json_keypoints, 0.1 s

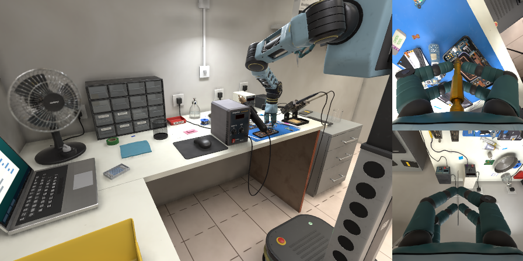R 473 -220 1169, 57 0 -82, 0 100 0, 0, tips 19 -7 130, 19 6 130, -19 9 130, -19 -7 131. L 433 -8 787, 0 0 -100, -76 65 0, 11, tips 19 13 109, 19 -14 109, -19 -9 107, -19 9 107. Base. Camera -331 857 1214, 82 -42 -39, -46 -89 -2
{"right": {"points": [403.9, -219.9, 1267.5, 472.7, -229.7, 1169.1, 472.6, -209.7, 1169.1], "thumb": [18.5, -7.0, 130.5], "index": [18.6, 6.2, 130.4], "middle": [-18.6, 8.6, 130.5], "ring": [-18.6, -7.1, 130.6]}, "left": {"points": [433.8, -7.3, 907.4, 421.7, 2.1, 787.4, 444.9, -17.8, 787.4], "thumb": [18.6, 13.1, 108.6], "index": [18.6, -13.6, 109.3], "middle": [-18.6, -9.0, 107.4], "ring": [-18.6, 9.2, 107.4]}, "base": [0.0, 0.0, 0.000]}

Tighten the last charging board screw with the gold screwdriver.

{"right": {"points": [404.4, -219.9, 1267.4, 473.1, -229.7, 1169.0, 473.0, -209.7, 1168.9], "thumb": [18.5, -4.6, 129.0], "index": [18.6, 3.1, 129.3], "middle": [-18.6, 4.5, 128.7], "ring": [-18.6, -3.0, 128.8]}, "left": {"points": [421.8, -3.2, 904.8, 405.6, -0.4, 784.8, 438.0, -5.2, 784.8], "thumb": [18.6, 13.6, 108.6], "index": [18.6, -14.2, 109.2], "middle": [-18.6, -12.5, 108.0], "ring": [-18.6, 11.4, 107.5]}}
